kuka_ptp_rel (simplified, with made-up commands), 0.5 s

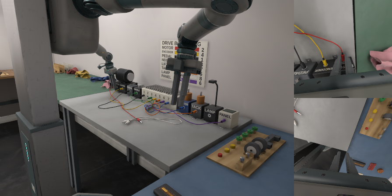R joints 74 85 -100 140 -102 83 48, 271 -414 212, -22 -2 -98, 14 -99 -1, 22. L joints 76 59 -119 72 -88 38 -164, 617 566 46, 20 1 -98, 0 100 1, 13. Torso joints 874. Base. Camera -339 -924 460, 64 72 -28, 75 -66 0

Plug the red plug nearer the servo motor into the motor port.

R: PTP_REL {A1 -0.04, A2 0.28, A3 -0.03, A4 0.34, A5 -0.19, A6 -0.06, A7 0.08}
L: PTP_REL {A1 0.14, A2 0.38, A3 -0.03, A4 0.71, A5 -0.81, A6 -0.18, A7 0.77}
L: GRIP(0.0)
SET_base({forward 0.6, left 0.1, turn_left -0.12})
